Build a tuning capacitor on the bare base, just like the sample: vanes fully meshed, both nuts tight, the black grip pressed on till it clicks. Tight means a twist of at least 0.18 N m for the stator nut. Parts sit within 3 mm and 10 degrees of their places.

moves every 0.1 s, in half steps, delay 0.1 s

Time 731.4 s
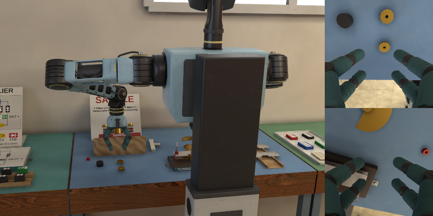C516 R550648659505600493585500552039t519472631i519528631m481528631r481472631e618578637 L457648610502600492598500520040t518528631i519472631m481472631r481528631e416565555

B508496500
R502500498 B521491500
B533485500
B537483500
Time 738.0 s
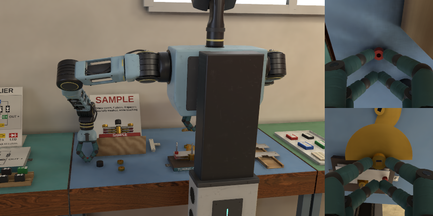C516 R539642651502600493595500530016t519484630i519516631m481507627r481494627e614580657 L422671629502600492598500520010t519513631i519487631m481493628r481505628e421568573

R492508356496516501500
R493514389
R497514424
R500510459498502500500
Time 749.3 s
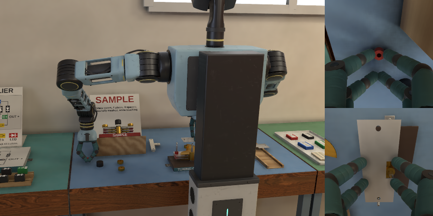C516 R543645635500600500519500402034t518476631i519526631m481525631r481475631e617590652 L422671629502600492598500520010t519513631i519487631m481493628r481505628e421568573

hold
hold
hold
R504500501
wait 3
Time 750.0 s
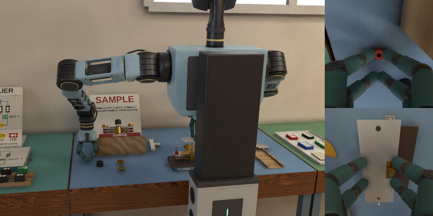C516 R543645635500600500519500402034t518476631i519526631m481525631r481475631e618590652 L422671629502600492598500520010t519513631i519487631m481493628r481505628e421568573

hold
R487500495
R471500494
R459502492
R459502492
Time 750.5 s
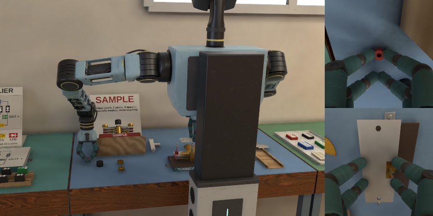C516 R540645635500600500519500402034t518476631i519526631m481525631r481475631e616591652 L422671629502600492598500520010t519513631i519487631m481493628r481505628e421568573

R469504494502498500500
R480504496
R490506498
R498508500
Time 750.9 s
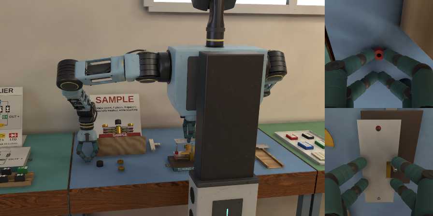C516 R535646634500600500520500402034t518476631i519526631m481525631r481475631e609592652 L422671629502600492598500520010t519513631i519487631m481493628r481505628e421568573

R500510498
R502508498
R502506498
hold
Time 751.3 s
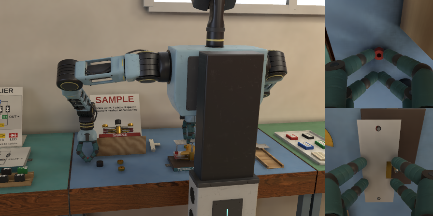C516 R535647634500600500520500402034t518476631i519526631m481525631r481475631e609592652 L422671629502600492598500520010t519513631i519487631m481493628r481505628e421568573

hold
hold
R502506498
R502512498
R502518498
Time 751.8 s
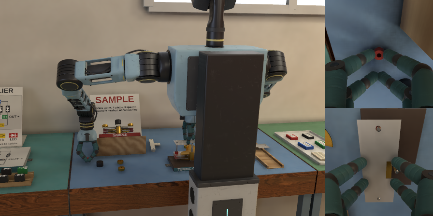C516 R535648634500600500520500402034t518476631i519526631m481525631r481475631e609592652 L422671629502600492598500520010t519513631i519487631m481493628r481505628e421568573

R502520498
R502516498
R502512498
hold
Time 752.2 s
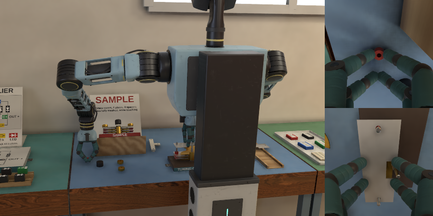C516 R535651634500600500520500402034t518476631i519526631m481525631r481475631e609593651 L422671629502600492598500520010t519513631i519487631m481493628r481505628e421568573

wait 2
R500504498
R499502496
R500502498
R502502500
R506500503
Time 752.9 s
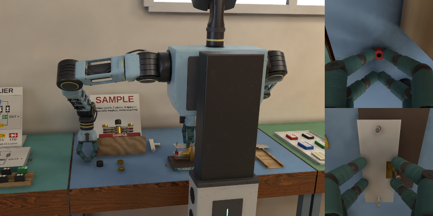C516 R535652634500600500520500402034t518476631i519526631m481525631r481475631e609594651 L422671629502600492598500520010t519513631i519487631m481493628r481505628e421568573

hold
hold
R506498499
R507498497
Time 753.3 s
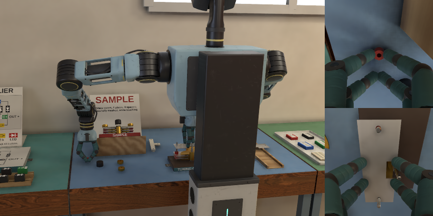C516 R535652634500600500520500402034t518476631i519526631m481525631r481475631e609594651 L422671629502600492598500520010t519513631i519487631m481493628r481505628e421568573

hold
R504500499
R502500500
R500500502
R498500502
R500498502
R502498498
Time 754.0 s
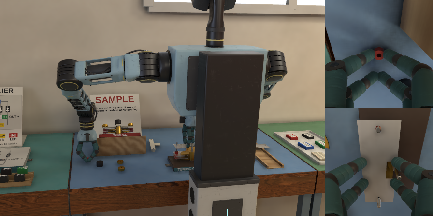C516 R535652634500600500520500402034t518476631i519526631m481526631r481476631e609594651 L422671629502600492598500520010t519513631i519487631m481493628r481505628e421568573

R502498498500500500500
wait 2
R502508498
R502516498
R502526498
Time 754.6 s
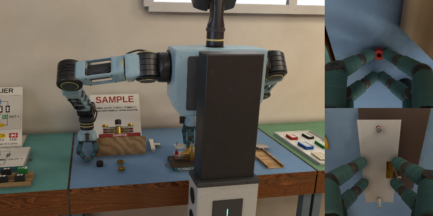C516 R535653634500600500520500402034t518476631i519526631m481526631r481476631e609594651 L422671629502600492598500520010t519513631i519487631m481493628r481505628e421568573

R502530498
R502528498
R502522498
R502512498
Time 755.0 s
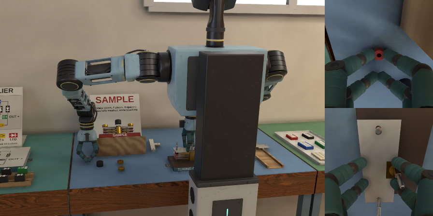C516 R535657634500600500520500402034t518476631i519526631m481526631r481476631e609595650 L422671629502600492598500520010t519513631i519487631m481493628r481505628e421568573

hold
hold
hold
L502484498
R502498498t500511497i500482495m500483495r500516495 L509466498
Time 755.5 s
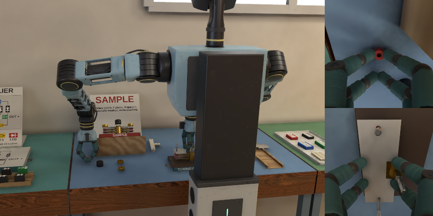C516 R535658634500600500520500402034t518476631i519526631m481526631r481476631e609596650 L422671628502600492598500520010t519513631i519487631m481493628r481505628e421568573

Rt500500499i500496498m500497498r500503498 L531440498500494500500
Rt500492500i500506500m500506500r500493500 L560422497500486500500
R502496498t500491500i500508500m500508500r500491500 L596414497500476500500
R502490498t500491500i500509500m500509500r500490500 L627414496500468500500
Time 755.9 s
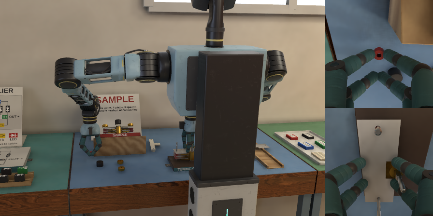C516 R535658634500600500520500402038t518472631i519527631m481527631r481474631e609596650 L427662628502600492597500524010t519513631i519487631m481493628r481505628e420566569

R502472500t500496500i500505500m500505500r500495500 L650424495498462500500
R501454504t500499500 L662434495498460500500
R501438527500498502500 L666444494498458500500e499500545
R505432556500494502500 L670452495498458498500
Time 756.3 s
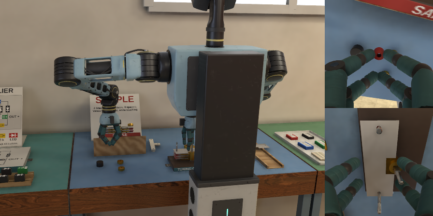C516 R535653634500600500520500402051t518466631i519533631m481533631r481467631e609595650 L450650628503600493590501543010t519513631i519487631m481493628r481505628e420564567

R527448591499486504500 L672460495500458498500
R553474614499482506500 L675468494498458498500
R582504622496478507500 L676474494500460498500
R603524620498478508500 L676480494500462498500
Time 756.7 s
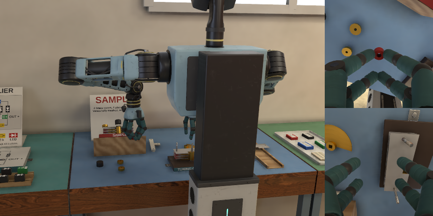C516 R539646649498600499527500404050t518467631i519533631m481533631r481467631e615589653 L477644628505600493578500563010t519513631i519487631m481493628r481505628e421565579

R616542606498478508500 L676488494500462498500e563534645
R623556591499478506500 L675494494500464498500e583536649
R621564571499480506500 L664504494498468498500e597542637
R613566549499484504500 L650510493500474498500e601542618
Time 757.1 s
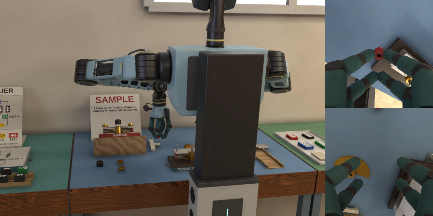C516 R557653666494600497539499408050t518467631i519533631m481533631r481467631e631585650 L505642627506600495563500577010t519513631i519487631m481493628r481505628e430571602

R593560526 L622514493500482498500
R567548509502494500500 L589514493
R541530500 L552510496
R517514497 L525506497
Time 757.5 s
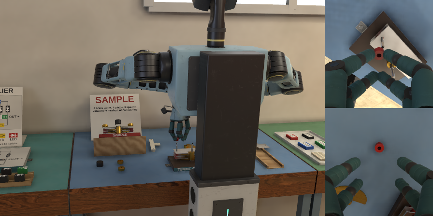C516 R571662671492600496544500410050t518467631i519533631m481533631r481467631e642585644 L524644627506600495556501583010t519513631i519487631m481493628r481505628e445577618

hold
R498500498500500500500
hold
hold
hold
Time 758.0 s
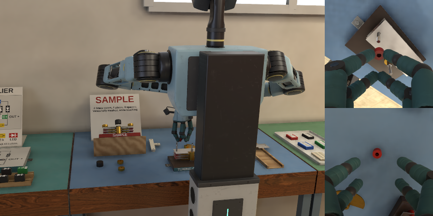C516 R572664671492600496545500411050t518467631i519533631m481533631r481467631e643585643 L526645627507600495555500583010t519513631i519487631m481493628r481505628e447578620

L498500498
R498498498 L496500497
R496498497 Li501513495
hold
R498498498
hold
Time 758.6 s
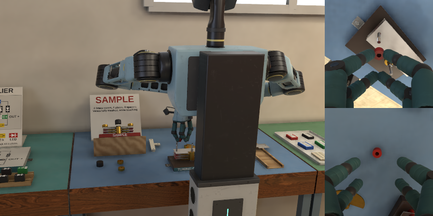C516 R572664671492600496545500411050t518467631i519533631m481533631r481467631e643585643 L526645627507600495555500583010t519513631i519487631m481493628r481505628e447578620

hold
R500504498t500512500i500488500m500488500r500512500 L493500503
R498512500 L486502507
R498520500t500508500i500492500m500492500r500508500 L484504509
R498526500t500503499i500494499m500494499r500506499 L486506507
R498528500t500502500i500497500m500497500r500503500 L491508504
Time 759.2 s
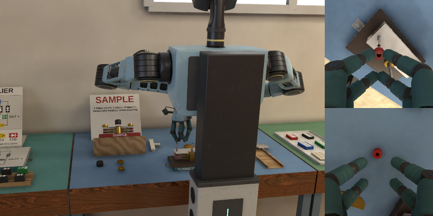C516 R572665671492600496545500411031t518477631i519524631m481524631r481476631e642586643 L524645628507600495555500583010t519513631i519487631m481493628r481505628e446578619

R498528498t500503500i500495499m500495499r500505499 L496510501
R498522500t500506499i500491498m500491498r500509498 L498510500
R500516498t500501500i500498500m500498500r500502500 L500510498
R500510498i500502501m500502501r500499501 L500508498
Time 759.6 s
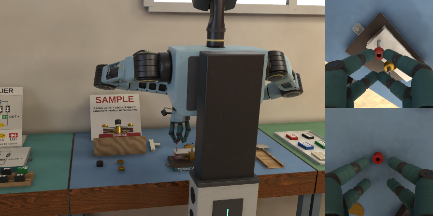C516 R572670671492600496545500411023t518480631i519519630m481519630r481481630e641587643 L523647629507600495555500583010t519513631i519487631m481493628r481505628e445578618

Rt500498501i500504501r500496501
Rm500503501
hold
hold
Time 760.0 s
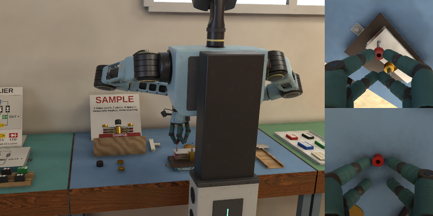C516 R572671671492600496545500411023t518480631i519519631m481520631r481480631e641588643 L523648629507600495555500583010t519513631i519487631m481493628r481505628e445579618

Rt500505500i500496500m500495500r500510500 L498506498
L498512498
Rm500495500r500505500 L498518498
Rt500505500i500496500m500495500r500504500 L500520498
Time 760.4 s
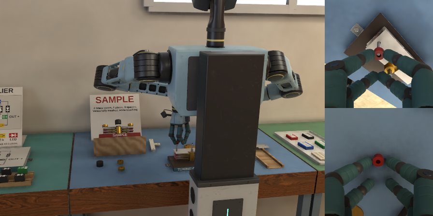C516 R572671671492600496545500411017t518483631i519517631m481517631r481487631e641588643 L523649629507600495555500583010t519513631i519487631m481493628r481505628e445579618

Rt500505500i500496500m500495500 L500518498
Ri500496500 L500514498
Rt500501499i500499499m500498499
Rt500504498i500493497m500495497r500506497
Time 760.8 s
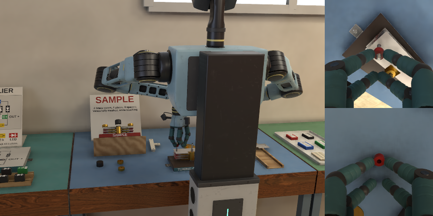C516 R572671671492600496545500411012t518486631i519515631m481512631r481489631e641588643 L523652629507600495556500583010t519513631i519487631m481493628r481505628e446580618

Rt500507496i500489495m500490495r500510495
Rt500508497i500487495m500489495r500511495
Rm500492497
hold
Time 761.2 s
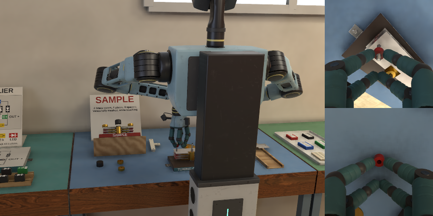C516 R572671671492600496545500411010t518488630i519514630m481507628r481494628e641588643 L523652629507600495555500583010t519513631i519487631m481493628r481505628e446581618

L500504498
L500510498
L500518498
L498524498
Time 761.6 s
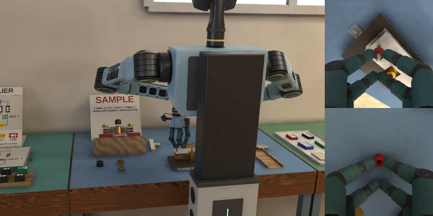C516 R572671671492600496545500410010t518488630i519514630m481507628r481494628e641588643 L523653629507600495556500583010t519513631i519487631m481493628r481505628e446581618

L498526498
L500522498
L500514498
hold
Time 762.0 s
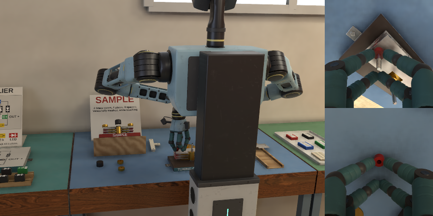C516 R572671671492600496545500411010t518488630i519514630m481507628r481494628e641588643 L523657629507600495556500583010t519513631i519487631m481493628r481505628e446583617

hold
hold
Lt500494497i501510496m500504498r500496498
L500498498t500498499i500503499m500501499r500499499
Lt500501500i500499500m500499500r500501500
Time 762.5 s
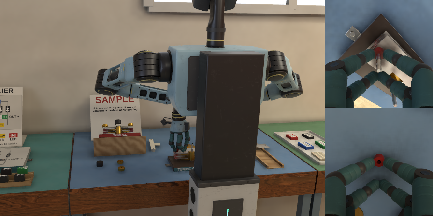C516 R572671671492600496545500411010t518488630i519514630m481507628r481494628e641588643 L523657629507600495556500583010t519513631i519487631m481493628r481505628e447583617

Lt500503500i500497500m500497500r500503500
L500496498t500505500i500495500m500495500r500505500
R500498498 L498490498t500511500i500490500m500489502r500514502
R500490498 L498472498t500508500i500492500m500488502r500514502
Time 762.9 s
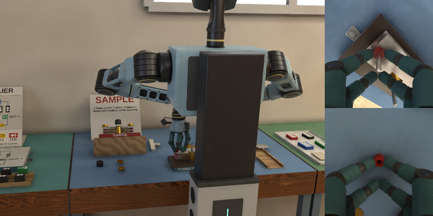C516 R572671671492600496545500411010t518488630i519514630m481507628r481494628e641588643 L523657628507600495555500583016t519516631i519484631m481490628r481508628e447583617

R501478496 L500450500500504500500t500505500m500490502r500512502
R504462489 L502428509500524500500r500507501
R509446477 L504420519500548500500m500496501r500504501
R509434463e530466494 L506432532500580500500
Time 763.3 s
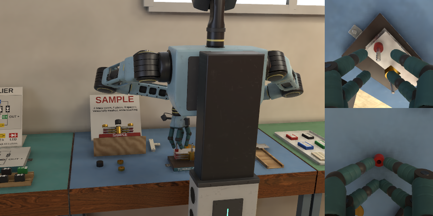C516 R572668670492600496545500410010t518487630i519514630m481507628r481494628e642587643 L523651629507600495558500582031t519524631i519476631m481479631r481521630e446580618

R506426450 L506454542500604500500
R498426438 L504478552500618500500
R489428431 L503494558500624500500
R478434426 L502506562500626500500
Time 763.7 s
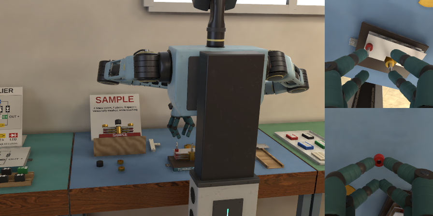C516 R573657664492600497544501410010t518487630i519514630m481507628r481494628e647582641 L524642635504600492590500544032t519524631i519476631m481477631r481523631e448573622

R468440424 L501512565500628500500
R456448422 L503520570500628500500
R448454423 L504526574500628498500
R439462425 L505532578500628498500
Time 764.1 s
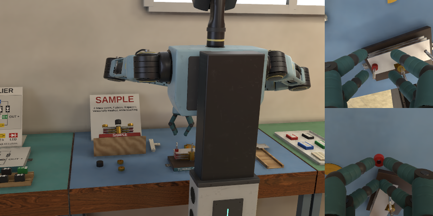C516 R569647652492600497545501410010t518487630i519514630m481507628r481494628e648580641 L524644646497600491597500475032t519524631i519476631m481477631r481523631e455571627

R433470428 L506538583502628498500
R426482432 L510544585502628498500
R421492437 L514550586502626498500
R420504450 L516554585502620498500
